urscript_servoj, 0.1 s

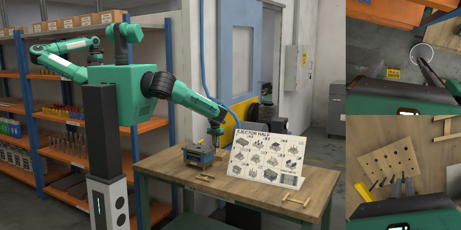R joints 59 20 -72 54 -117 77 35, 718 -195 112, 1 0 -100, -5 -100 0, 12. L joints 42 123 -18 120 125 -100 17, 301 504 642, 0 0 -100, 0 -100 0, 110. Torso joints 866. Base. Camera -1069 -1122 773, 79 57 -22, 58 -82 -4
servoj([1.0236, 0.3549, -1.2642, 0.9377, -2.0462, 1.3389, 0.6081]) # right
rq_move(228) # right
servoj([0.7270, 2.1389, -0.3135, 2.0982, 2.1863, -1.7467, 0.2894]) # left
rq_move(0) # left
set_torso([0.866])
set_base([0.000, 0.000, 0.0000])

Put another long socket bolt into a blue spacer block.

servoj([1.0418, 0.3947, -1.2586, 1.0245, -2.0357, 1.3873, 0.6449]) # right
rq_move(255) # right
servoj([0.7279, 2.1394, -0.3139, 2.0987, 2.1864, -1.7467, 0.2894]) # left
